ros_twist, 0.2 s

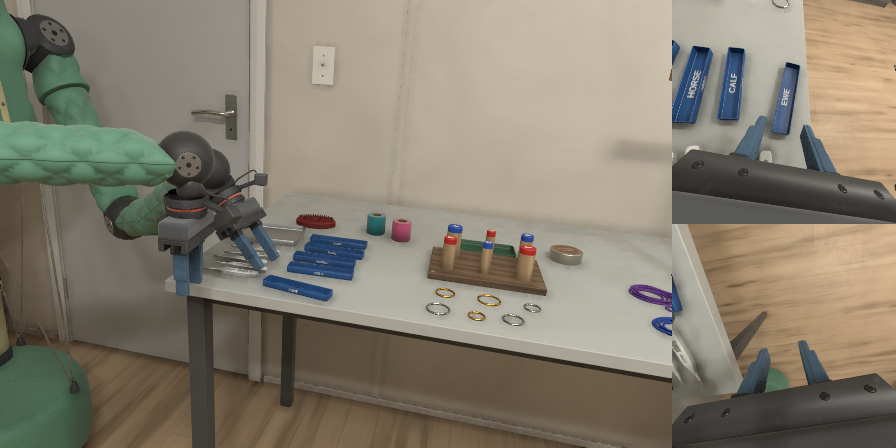R 915 -168 844, 0 0 -100, 26 -97 0, 40. L 952 12 832, 64 1 -77, 2 -100 0, 48. Camera 1443 -789 1215, -38 87 -31, 91 41 6

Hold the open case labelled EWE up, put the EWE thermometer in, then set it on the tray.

right_twist: {linear: {x: 0.000, y: 0.000, z: 0.000}, angular: {x: 0.00, y: 0.00, z: 0.00}}
right_gripper: {position: 0.040}
left_twist: {linear: {x: 0.013, y: 0.002, z: -0.029}, angular: {x: 0.00, y: 0.00, z: 0.00}}
left_gripper: {position: 0.048}
